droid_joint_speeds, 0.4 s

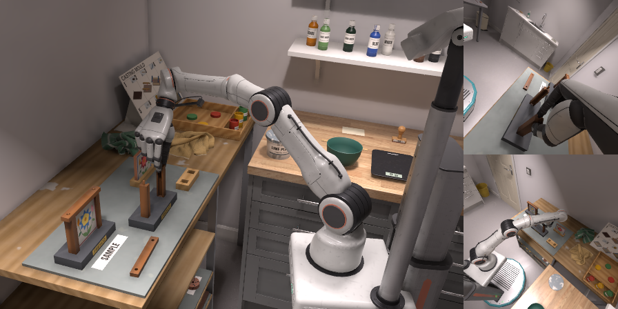R joints 37 47 54 -3 118 -153, 632 -271 164, 1 5 -100, 26 97 5, 3, tips 21 47 176, 23 80 178, 9 63 93, -14 60 82, -31 58 75. Torso joints 501. Base. Camera 350 1090 981, 3 -87 -48, -100 -6 6

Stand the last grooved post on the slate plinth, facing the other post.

[0.00, -0.01, -0.03, -0.02, 0.05, 0.00, 0.83, -0.002, -0.049, 0.004, -0.006, 0.060, 0.004, 0.000, -0.007, 0.024, 0.000, -0.006, 0.026, 0.002, -0.011, 0.016, 0.000, 0.000, 0.000, 0.000]
